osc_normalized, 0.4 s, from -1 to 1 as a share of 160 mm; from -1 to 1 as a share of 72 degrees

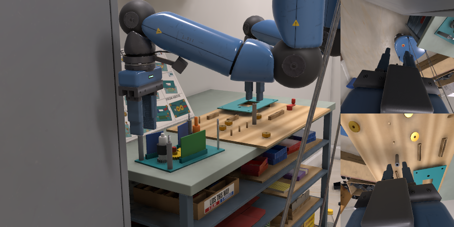R 384 -374 102, 0 0 -100, 99 -13 0, 28. L 371 289 173, 0 0 -100, 0 -100 0, 39. Base. Camera -204 1116 451, 51 -83 -24, -86 -51 -4

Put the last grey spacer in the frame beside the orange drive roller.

[0.000, -0.001, -0.185, 0.000, 0.000, 0.000, 0.40, 0.000, 0.000, 0.000, 0.000, 0.000, 0.000, 0.18, 0.000, 0.000, 0.000]
